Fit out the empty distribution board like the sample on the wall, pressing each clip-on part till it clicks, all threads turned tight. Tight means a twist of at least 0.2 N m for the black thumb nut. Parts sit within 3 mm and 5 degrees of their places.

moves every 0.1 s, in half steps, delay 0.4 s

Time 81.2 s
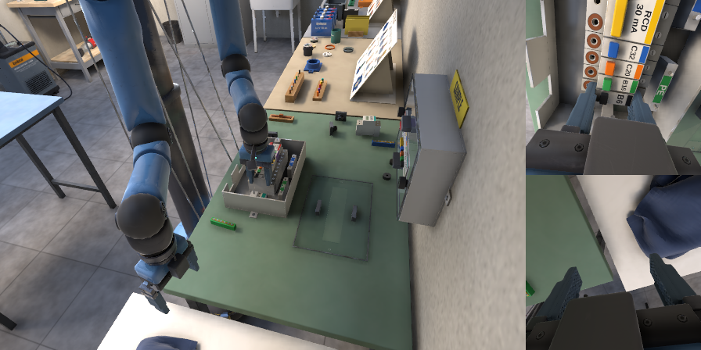C542 R441653336500600500455500411094e421609412 L483669431500600500596500471044e467610509

L501502502
L500480500
L500458500
L499446502
L497444503
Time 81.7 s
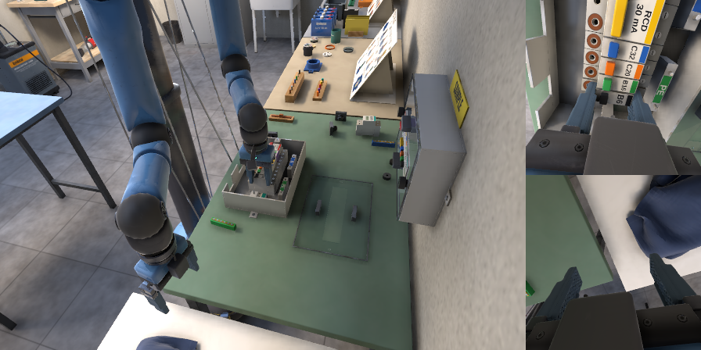C542 R441653336500600500455500411094e420609411 L483669431500600500596500471044e467610510

L498446501
L501448498
L501454496
L498462494
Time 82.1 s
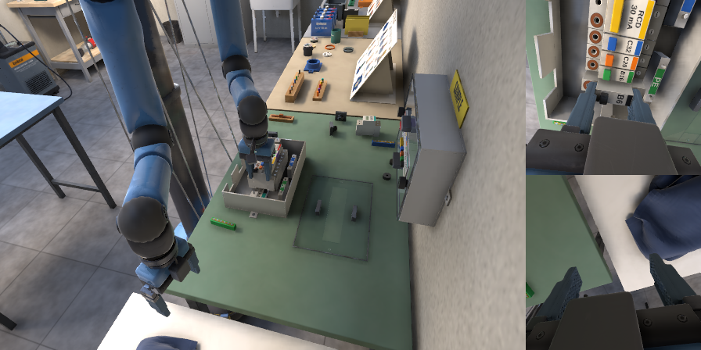C542 R441653335500600500455500411094e421609411 L483660431500600500596500471044e467610510

L499478496
hold
hold
hold
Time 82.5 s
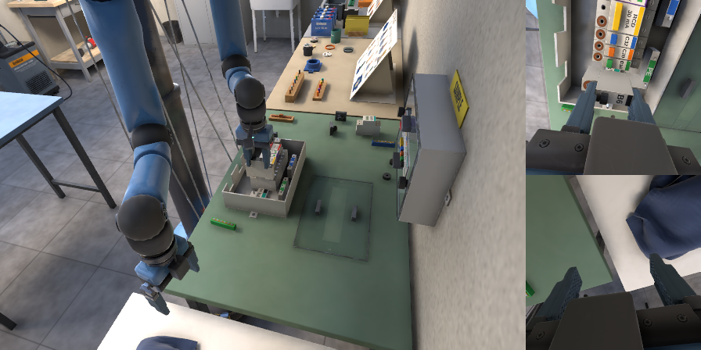C542 R441653336500600500455500411094e421609411 L483649431500600500596500471044e467609507

hold
hold
L501528502
L501556504
